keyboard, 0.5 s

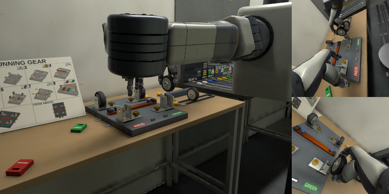R 97 197 993, 0 100 0, -61 0 79, 68, tips 15 4 125, 24 87 126, 6 85 125, -10 42 56, -22 42 51. L -44 176 784, 0 100 0, -26 0 -97, 84, tips 15 3 124, 24 -96 125, 7 -97 125, -10 -40 66, -22 -39 60. Base. Camera 1164, -1 25 97, 100 2 0

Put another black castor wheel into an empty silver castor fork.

R> a7 f8 s8 x14
